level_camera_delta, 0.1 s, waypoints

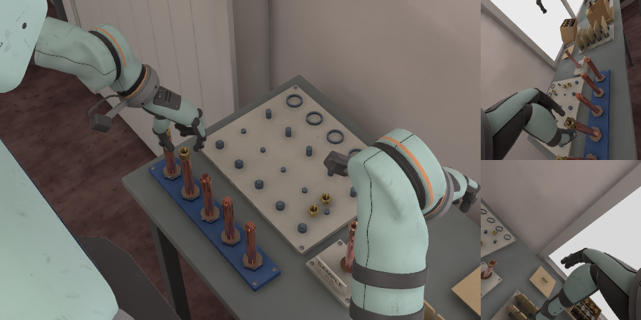R 189 729 488, 0 100 0, 80 0 61, 81, tips 13 -10 103, 18 89 104, 3 90 105. L -125 872 735, 0 100 0, -100 0 3, 17, tips 13 -19 104, 13 -59 105, 5 -37 62. Base. Camera 998, -3 78 63, 100 4 0

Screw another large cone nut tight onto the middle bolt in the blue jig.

R500500500500500500500t500500500 L505490500500501500501t500500500i500500500m500500500 B500499500
